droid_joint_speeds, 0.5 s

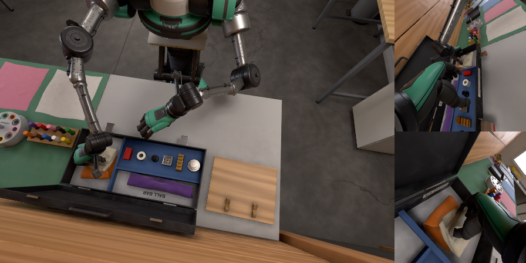R joints 101 15 -122 47 77 -81 111, 674 -249 859, 0 0 -100, 28 -96 0, 39, tips 15 10 124, 15 84 125, 6 44 74, -10 40 66, -22 40 60. L joints 62 25 -38 98 70 -80 -17, 533 9 999, 6 -13 -99, -39 91 -15, 69, tips 15 -5 125, 21 -89 126, 4 -89 125, -13 -90 122, -28 -92 108. Torso joints 233. Base. Camera 789 183 1687, -35 -3 -94, -12 99 1

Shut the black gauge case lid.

[-0.02, -0.02, 0.01, -0.05, 0.00, 0.01, -0.03, 0.51, 0.000, -0.013, 0.000, 0.000, 0.010, 0.000, 0.000, 0.000, 0.000, 0.000, 0.000, 0.000, 0.000, 0.000, 0.000, 0.00, 0.00, 0.00, 0.00, 0.00, 0.00, 0.00, 0.27, 0.000, 0.000, 0.000, 0.000, 0.000, 0.000, 0.000, 0.000, 0.000, 0.000, 0.000, 0.000, 0.000, 0.000, 0.000, 0.000, 0.000, 0.000, 0.000]
